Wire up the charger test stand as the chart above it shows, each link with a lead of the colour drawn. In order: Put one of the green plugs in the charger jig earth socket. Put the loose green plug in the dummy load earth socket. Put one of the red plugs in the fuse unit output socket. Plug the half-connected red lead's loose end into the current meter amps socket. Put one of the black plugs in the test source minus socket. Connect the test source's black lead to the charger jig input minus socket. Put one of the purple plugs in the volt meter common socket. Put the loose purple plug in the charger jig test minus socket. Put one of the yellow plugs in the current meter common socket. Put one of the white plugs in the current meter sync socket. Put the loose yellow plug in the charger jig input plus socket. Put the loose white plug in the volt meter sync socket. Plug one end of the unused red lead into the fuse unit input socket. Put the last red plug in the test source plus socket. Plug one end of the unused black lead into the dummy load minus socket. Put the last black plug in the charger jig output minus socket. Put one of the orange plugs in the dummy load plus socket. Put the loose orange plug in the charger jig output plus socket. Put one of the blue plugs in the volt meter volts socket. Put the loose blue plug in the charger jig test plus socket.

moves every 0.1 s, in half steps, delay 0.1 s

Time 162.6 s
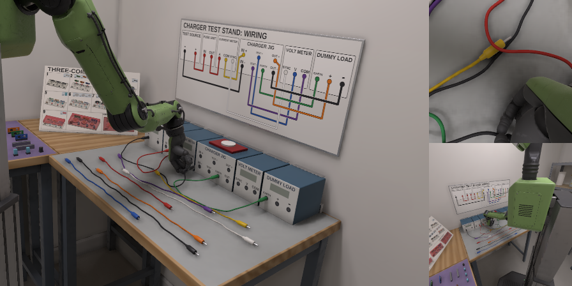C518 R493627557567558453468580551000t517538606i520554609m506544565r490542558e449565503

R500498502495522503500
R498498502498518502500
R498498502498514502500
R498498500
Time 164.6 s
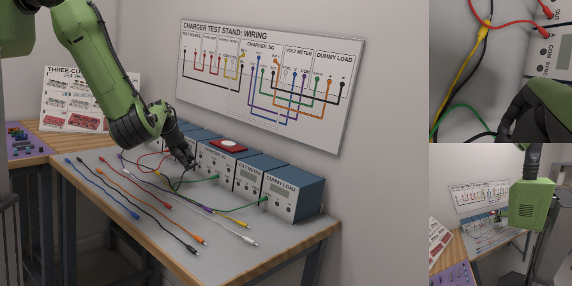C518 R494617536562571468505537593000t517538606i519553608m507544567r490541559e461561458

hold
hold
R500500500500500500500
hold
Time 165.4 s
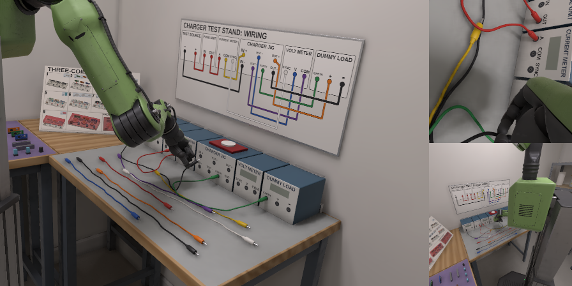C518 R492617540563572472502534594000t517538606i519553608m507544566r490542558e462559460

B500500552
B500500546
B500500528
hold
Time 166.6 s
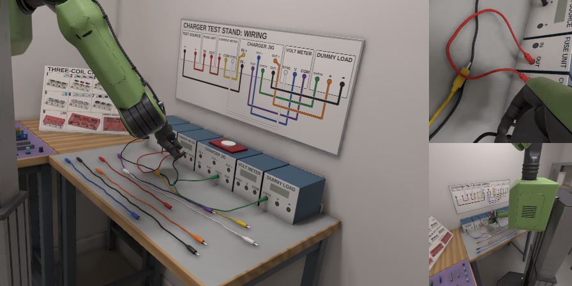C518 R485617554566573486489529595000t517538606i519553608m507544566r490542558e467555468

R545514472526490514500
R540522465523490519500
R537526459517492526500
R535530448512494529500
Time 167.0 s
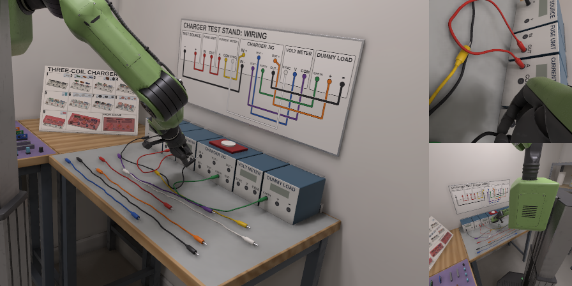C518 R493622547557582502481511597000t517538606i519553608m507544566r490542558e478540461

R537530442510496533500
R536528436505498534500
R531524437502500531500
R524522444501500525500
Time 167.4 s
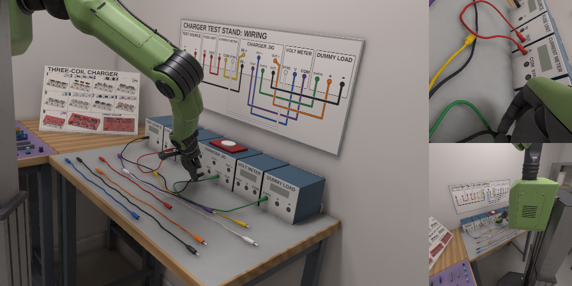C518 R500628535537593506477502597000t517538606i519553608m507544566r490542558e485529459

R518522455502500519500
R510524469504502509500
R503524484505502503500
R499516496
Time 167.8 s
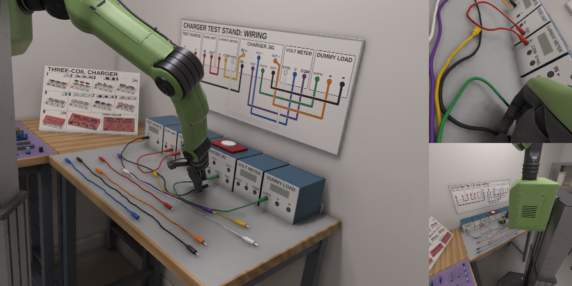C518 R502633528529595509478497598000t517538606i519553608m507544566r490542558e483531457

hold
hold
R500500500500500500500
hold
hold
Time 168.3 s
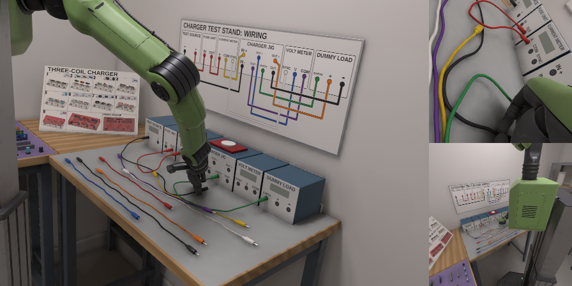C518 R502634528529595510478497598000t517538606i519553608m507544566r490542558e482532457

Rt501504499i501496498
Rt500501499i500499498m500500502r500499502
Rt500497500i499505499m500498504r500499505
Rt500494500i499508499m500500507r500499506
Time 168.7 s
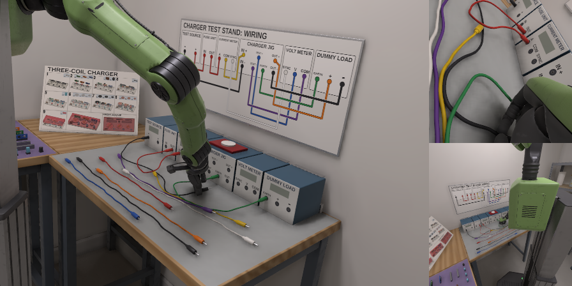C518 R502634528529595510478497598000t517537606i519555608m507543568r490541560e482532457

Ri499508500r500499505
Rr500499504
R500496502m500500502
R509478504496498501500r500500501
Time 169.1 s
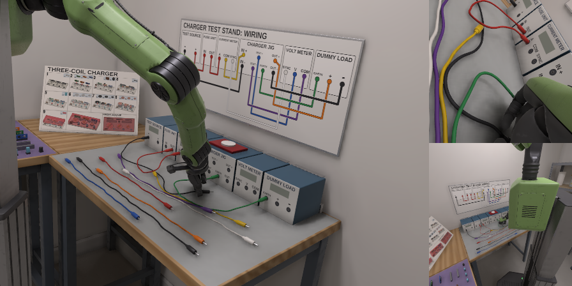C518 R502634528529595510478497598006t517532606i518562608m507544573r490540566e482532457

R519462508493498503500
R530462514495498503500
R531472517
R522486511
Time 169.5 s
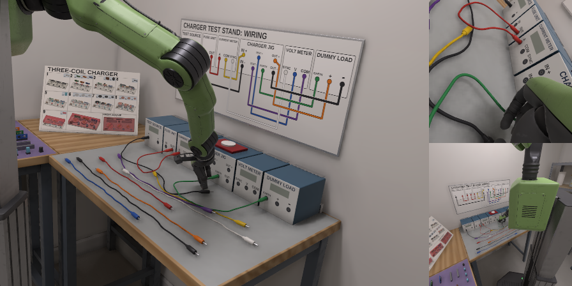C518 R507627531527596507477500597006t517532606i518563608m507543574r490540566e488523462

R509494504
hold
hold
R502498509498514498500
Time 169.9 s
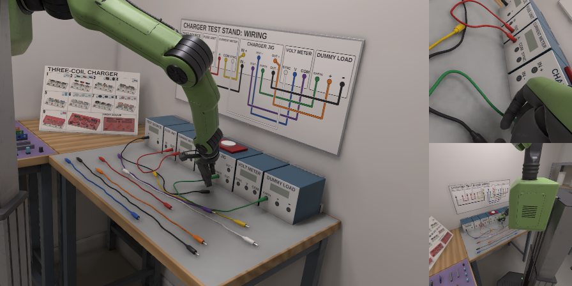C518 R509626531527596507477499597006t517532606i518563608m507543574r490540566e488522462

R503494517496530497500
R499490522496546497500
R494488519498556500500
R489490516502560500500
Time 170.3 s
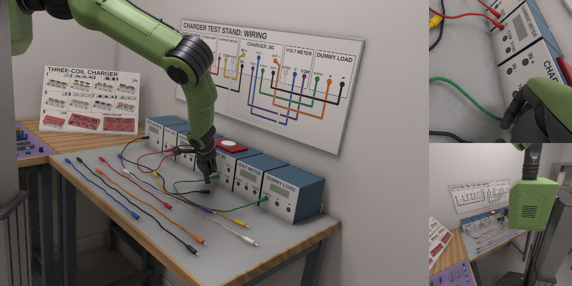C518 R509625534529596497506502600006t517532606i518563608m507543574r490540566e488523463

R485492511506560501500
R484492509509560504500
R482490508511560504500
R480486506512558502500
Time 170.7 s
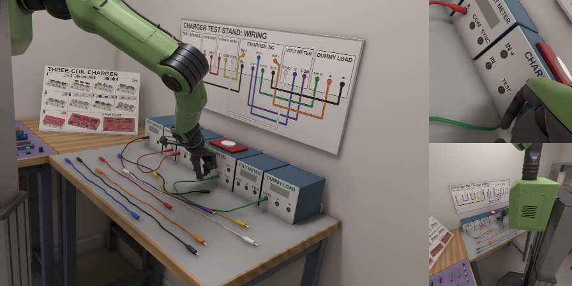C518 R505623536524597491547497588006t517532606i518563608m507543574r490540566e485529462

R478484506512556502500
R483484505510550502500
R487486501508540500500
R494490501504524499500
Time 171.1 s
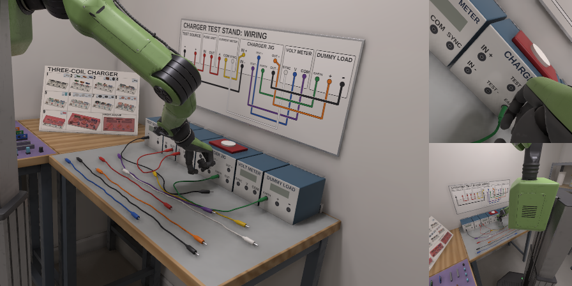C518 R502620537519598490575492566006t517532606i518563608m507543574r490540566e482535462

hold
hold
hold
B500500496
B500500484
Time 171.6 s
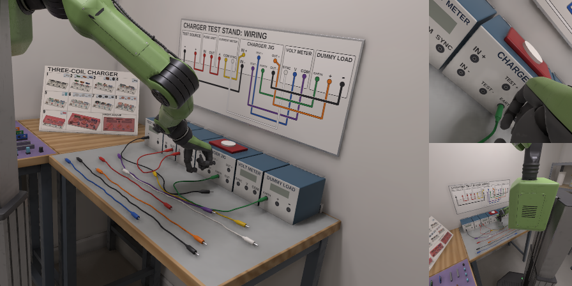C518 R501619537519598490577492563006t517532606i518563608m507543574r490540566e481536462

B500500472
R501500496 B500500470
B500500483
R498500500
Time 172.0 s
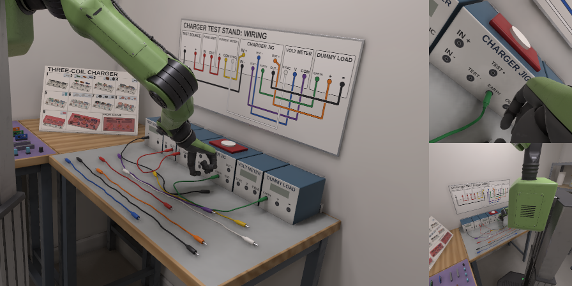C518 R506619527518598489581492557006t517532606i518563608m507543574r490540566e481535454

hold
R497500504
hold
hold
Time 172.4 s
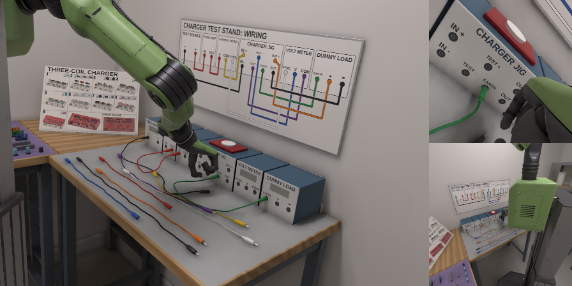C518 R506619528518598489581492557006t517532606i518563608m507543574r490540566e481536455

hold
R500500502506514501500
R501500504512530502500
R503500505516542503500
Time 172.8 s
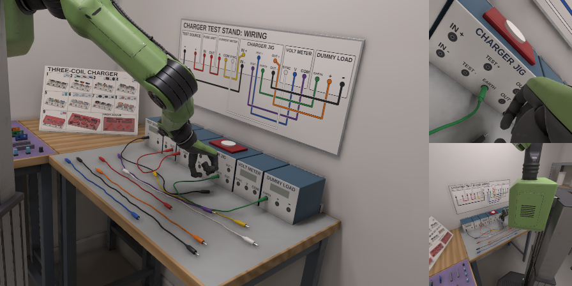C518 R506619528516598490585491552006t517532606i518563608m507543574r490540566e480538455

R503498505520548504500
R503498505522552503500
R503498505520554502500
R501500506520554502500
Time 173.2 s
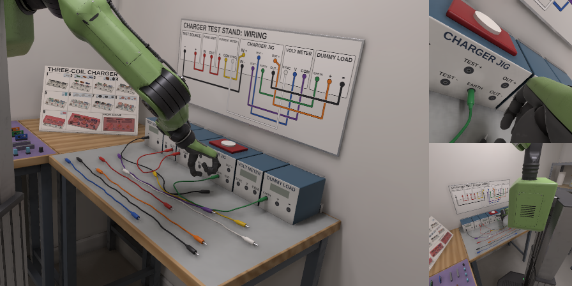C518 R506619529512599499597488519006t517532606i518563608m507543574r490540566e476544458

R499500506520554502500
R498500502520554500500
R498500502518554500500
R496502501519554498500
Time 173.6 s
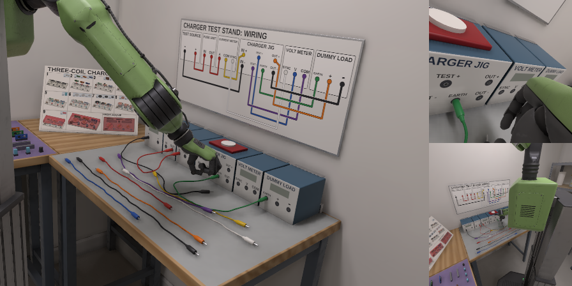C518 R506620530513599509597489479006t517532606i518563608m507543574r490540566e472551462

R496502501519554498500
R492502498517554497500
R490504498515556497500
R488506498513556495500
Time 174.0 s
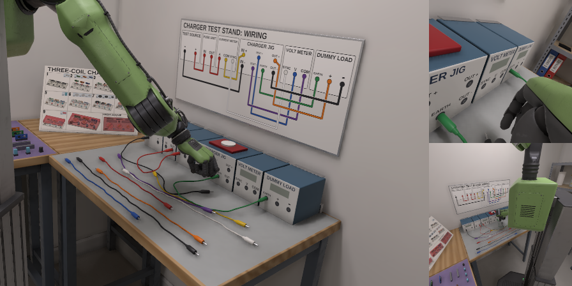C518 R505620531519597515582493443006t517532606i518563608m507543574r490540566e467557468

R486506497511556494500
R485508495509554494500
R483508494508554491500
R481510492506550491500
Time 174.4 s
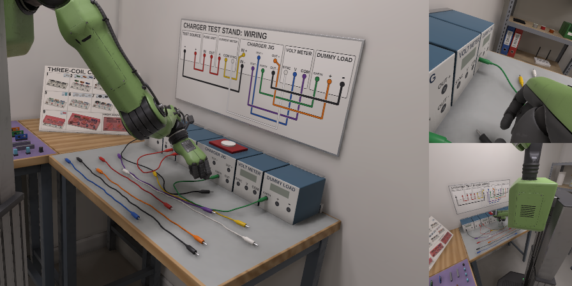C518 R502622530529595513553496415006t517532606i518563608m507543574r490540566e462562476

R481508494504544493500
R485508493502536492500
R487506495501526494500
R493502496501516496500
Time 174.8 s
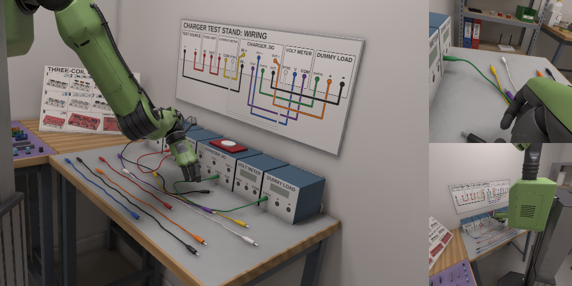C518 R499623528537593506525496403006t517532606i518563608m507543574r490540566e458564482

R496500499
hold
hold
R506512501500500502500
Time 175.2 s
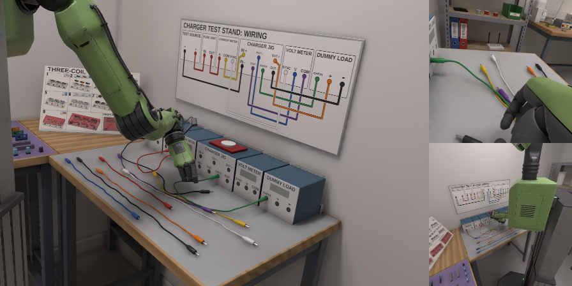C518 R499624528539592504521496402006t517532606i518563608m507543574r490540566e458564483

R512522502500502502500
R516532503500504502500
R516536503499504504500
R512534502
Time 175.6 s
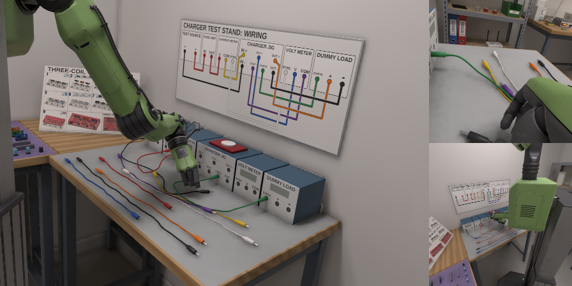C518 R502630528537593503518496402006t517532606i518563608m507543574r490540566e457565487

R508530502502502502500
R504524501502502502500
R502520498
R500512500
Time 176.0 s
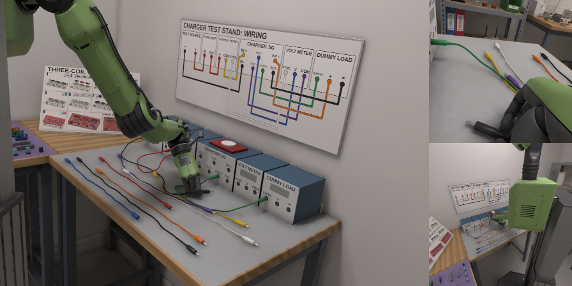C518 R503635528535594503517497402006t518532606i518563608m507543574r490540566e456565489

hold
Rt500499501
Rt499499502
Rt499503501i500496500
hold
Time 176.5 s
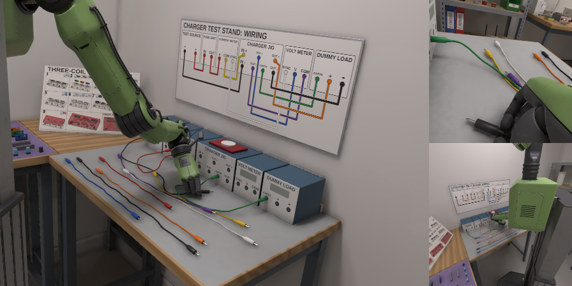C518 R503635529535594504517498402005t518533605i518563608m507543574r490540566e456565490

Rt499503501i500495500
Ri500495500
Rt499502501
Ri500495500
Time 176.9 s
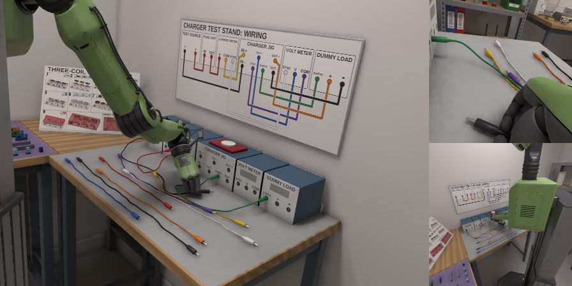C518 R503635529535594504517498402000t518536606i518557608m507543574r490540566e456565490

Rt499497500i500495500
Rt499499500i500499500
Rt500503499i501497498m500500499r500500498
Rt500507497i501495496m500500497r500500497
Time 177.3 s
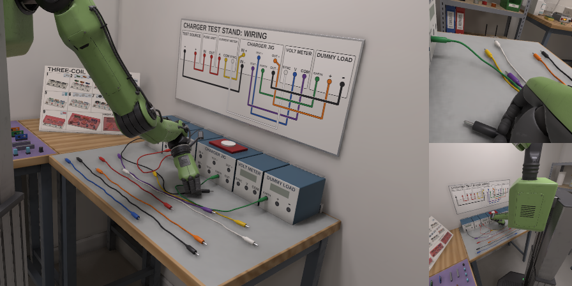C518 R503635529535594504517498402000t518535606i519553608m507543574r490540566e456565490

R501500496t500508497i501494496
R504484491498498498500i501494497m500500497r500500497
R507464485498496491500m500500497r500500497
R514440474499492485500t500505498i501496498m500500497
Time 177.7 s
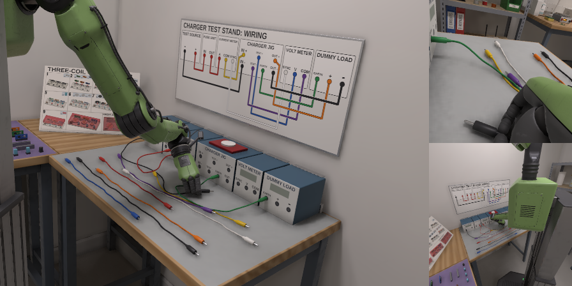C518 R503633528536593504518497402000t518537605i519553607m507543570r490540562e457565487

R516426464500488482500t500503499i501497499m500500497r500500497
R501426465504482482500m500500497
R484438480507480487500t500504498i500496498m500500497r500501497
R479482512504496501500t500506497i500495497m500500497
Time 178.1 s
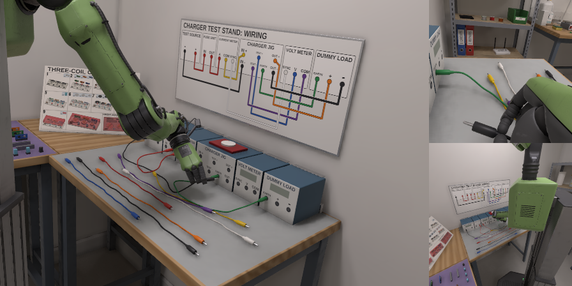C518 R505619522546588509527496404000t518537606i520553608m507543567r490541559e463560472

R486526540498512512500i501494497r500501498
R495542544493520515500i501495497m500501498r500501498
R503532527489518512500t500503499i501497499r500501499
R505516507492510507500m500501500
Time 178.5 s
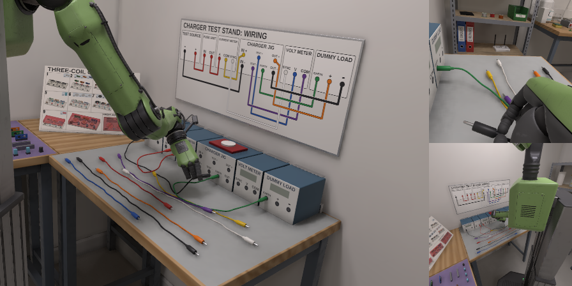C518 R502623528541591505521496402000t518537606i519553608m507544564r490542556e459563484

R502504498r500500501
R501498496500500500500t500504498i500496498m500500501
R500498500r500500501
R500500502
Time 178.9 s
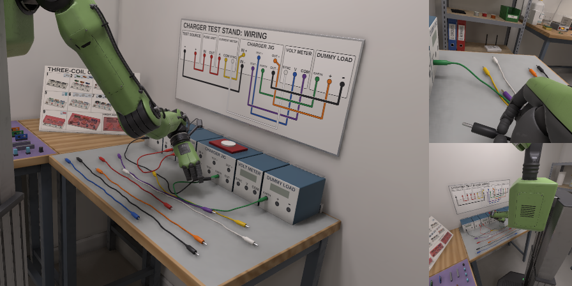C518 R503624528539592501518494402000t518537606i519553608m507545564r490542557e459563486

hold
hold
R494488517505488503500
R486480538509476506500
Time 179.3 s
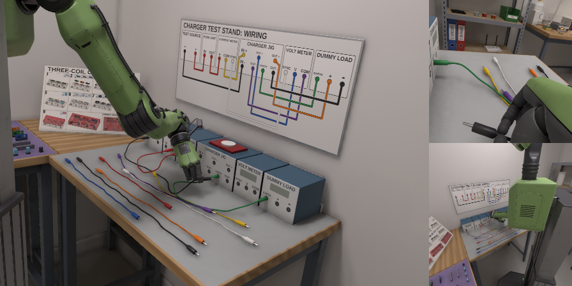C518 R503624529539592501518494402000t518537606i519553608m507544564r490542557e459563486

R477478552512462511500
R467484559514454513500
R452498566515454517500
R440514571516458520500
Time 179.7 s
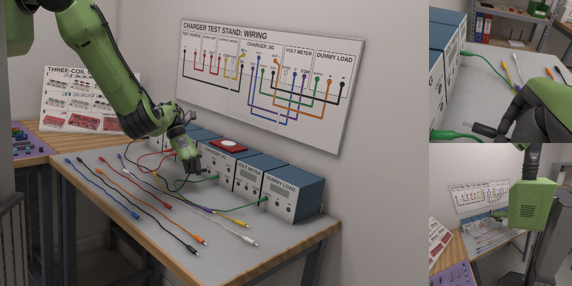C518 R497620540528594519545505411000t518537606i519553608m507544564r490542557e458564483

R452528572517468518500
R474536566516478513500
R498534551m500500501
R512524533505496503500t500505497i501495497
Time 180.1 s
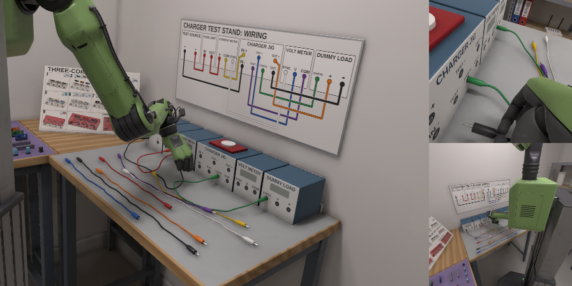C518 R489626554512594533561519423000t518537606i519553608m507544564r490542557e454567488

R513512515t500506497i501494497m500500499r500500499
Rt500504498i501496498
R500500500500500500500m499500500
Rr500500501
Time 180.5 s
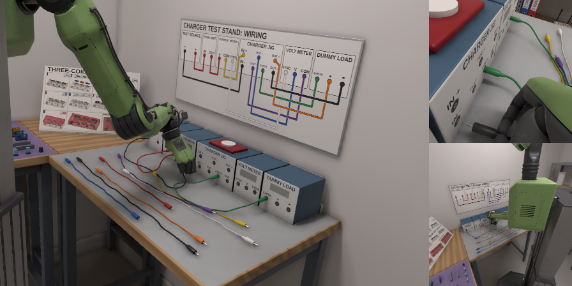C518 R491628557511593534561521423000t518537606i519553608m507544564r490542557e454566490

Rm500500501
R502498502
R505498505500502500500
R507498506
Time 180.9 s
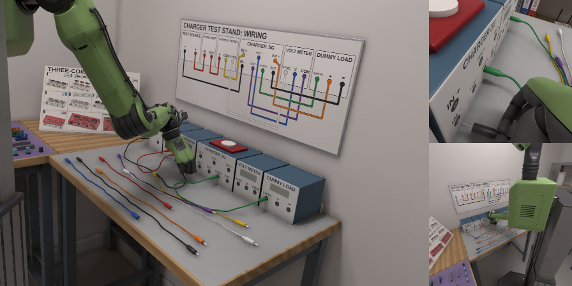C518 R491628558511593534561521423000t518537606i519553608m507544565r490542558e454566490

R507500506
R505500505
R505500505
hold
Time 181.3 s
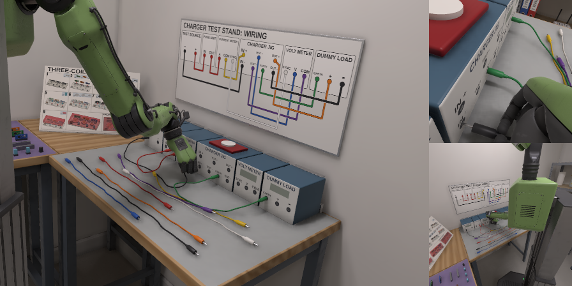C518 R492628559512593534560521423000t518537606i519553608m507544565r490542558e454566492

hold
hold
R507498506498500500500
R514498513
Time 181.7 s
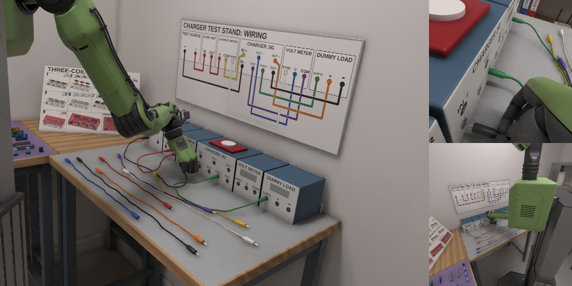C518 R492628559512593534560521423000t517537606i519553608m507544565r490542558e454566492

R515498515498500502500t501505498
R515498515i500495497
R517496518500500500500t502506497i501494497m500500499r500500499
R518496520t502507497
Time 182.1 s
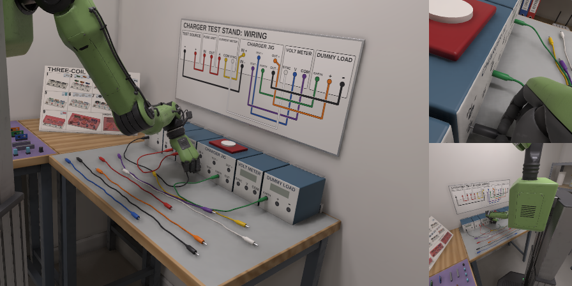C518 R494628560511594532560519422000t516537606i519553608m507544565r490542558e454565496

R518496520t502508496i502493496m500501498
R518496520i502492495r500501499
hold
hold
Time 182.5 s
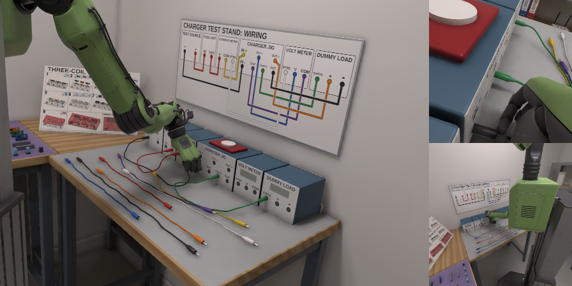C518 R495628561511594531560519422000t517537607i521553608m507545563r490543556e454565497

R513496517t501509495
R506496509
R504496509
hold
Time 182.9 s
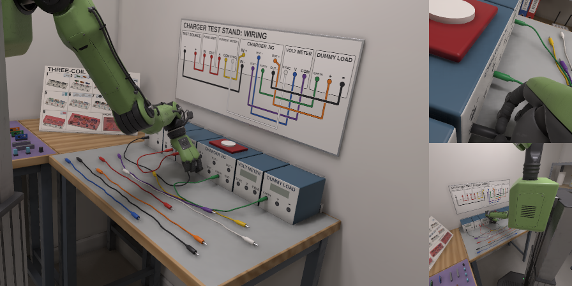C518 R495628560511594532560519422000t518537607i522553608m507545563r490543556e454565495

hold
R500500500500500500500
hold
hold
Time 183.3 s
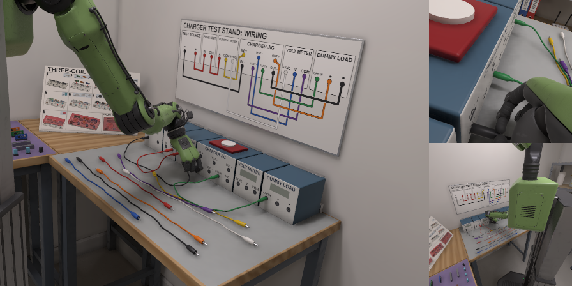C518 R494628560511594532560519422000t518537607i522553608m507545563r490543556e454565495

hold
hold
Rt501508495
Rt501505497i498497497m500499503r500499503
Rt500499499i497504499m500498507r500499505
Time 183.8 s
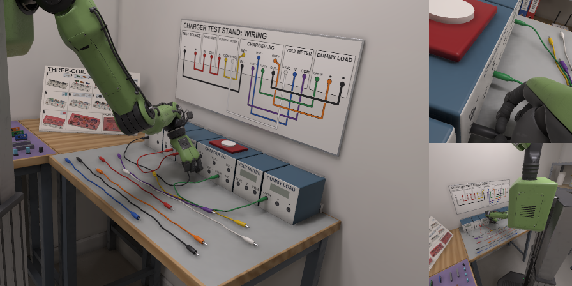C518 R494628560511594532560519422000t518537607i522553608m507545563r490543556e454565495

Rt500495500i497509500m499500508r500497507
Rt500494500i498510500m500499508r500498507
Ri498506500m500500506
Rt500499500i499502500r500500503
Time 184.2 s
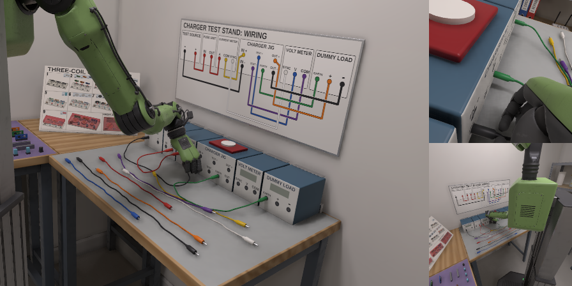C518 R495628560511594532560519422006t518532606i519562608m506544572r490540564e454565495

hold
R496494497
R492474490498500498500
R487454483497502495500
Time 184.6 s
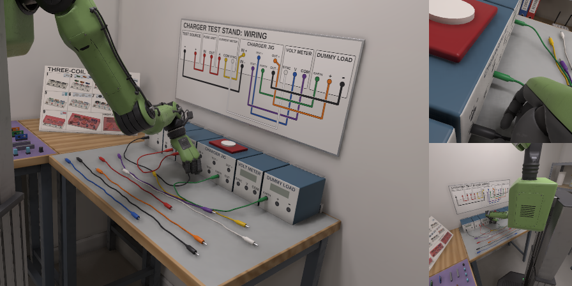C518 R494628560512594532560519422007t517532606i518563608m507544575r490540566e455565494

R477444483497510495500
R471452490496520499500
R478478510493530505500
R489502524492536507500
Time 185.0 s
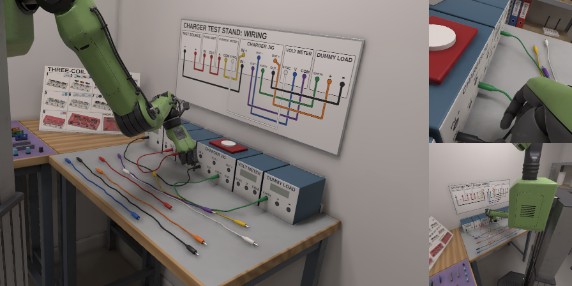C518 R490618557516595528552516416007t518532606i518563608m507544575r490540566e454565495

R495510525491534506500
R497506516491526504500
R499502506495514503500
hold
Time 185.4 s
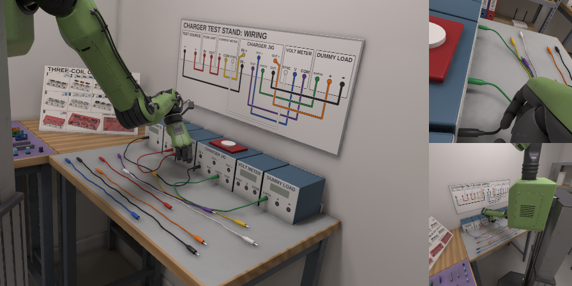C518 R489619561517597519533513406007t518532606i518563608m507544575r490540566e452563506

hold
R500500500500500500500
B500500498
B500500489
